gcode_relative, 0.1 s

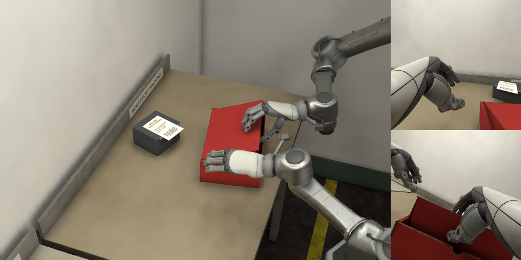R 603 3 926, 62 23 -75, 77 -4 63, 45, tips 13 18 134, 25 78 136, 7 81 135, -12 81 131. L 702 181 954, 60 -46 -66, -80 -36 -48, 40, tips 14 -23 135, 25 -79 136, 7 -79 136, -11 -79 132. Base. Camera 654 1302 1979, 8 -77 -63, -99 -11 1

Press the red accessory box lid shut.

T1 G91 G1 X-1.4 Y0.2 Z0.8 A0.1 B2.2 C0.0 S46.5
T1 M100 (thumb) -0.4 -3.4 -0.9
T1 M100 (index) 0.0 5.6 0.0
T1 M100 (middle) 0.0 5.0 0.2
T1 M100 (ring) 0.0 4.0 0.0
T2 G91 G1 X0.0 Y0.0 Z0.0 A0.0 B0.0 C0.0 S40.3
